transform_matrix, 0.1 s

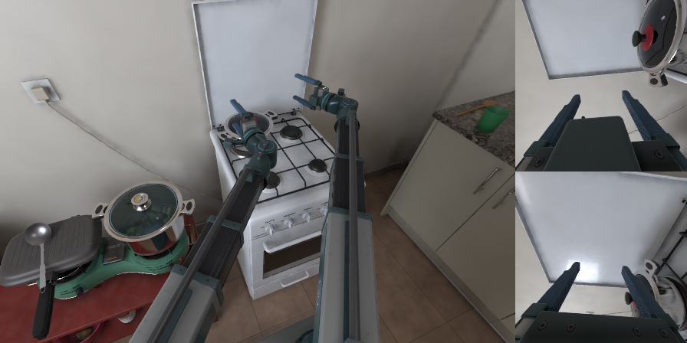R 874 -523 282, 95 32 -2, -2 -1 -100, 80. L 769 -229 284, 100 7 -1, -1 0 -100, 80. Camera 38 -31 752, 66 -26 -70, -36 -93 0
right matrix: 0.324 -0.018 0.946 0.874 -0.946 -0.005 0.324 -0.523 -0.001 -1.000 -0.019 0.282; gripper: 0.080
left matrix: 0.072 -0.013 0.997 0.769 -0.997 -0.002 0.072 -0.229 0.001 -1.000 -0.013 0.284; gripper: 0.080

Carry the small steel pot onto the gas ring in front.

right matrix: 0.324 -0.004 0.946 0.873 -0.946 0.000 0.324 -0.523 -0.001 -1.000 -0.004 0.256
left matrix: 0.073 0.002 0.997 0.769 -0.997 -0.001 0.073 -0.229 0.001 -1.000 0.002 0.258
